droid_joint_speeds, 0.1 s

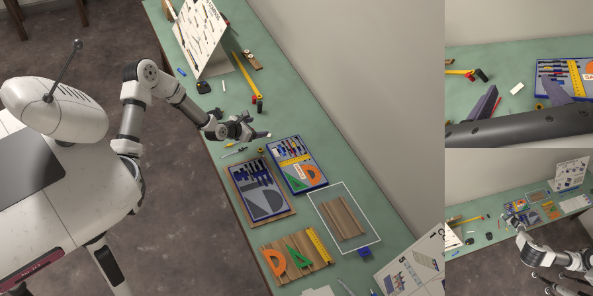R joints -49 121 141 114 7 -38 35, 852 113 899, 88 -1 -48, -1 -100 0, 80. Torso joints 651. Base. Camera 69 -724 2186, 37 51 -78, 80 -60 -1

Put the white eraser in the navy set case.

[0.27, -0.17, -0.05, -0.29, -1.03, -0.26, 0.49, 0.28, 0.008, 0.000, 0.000, 0.00]
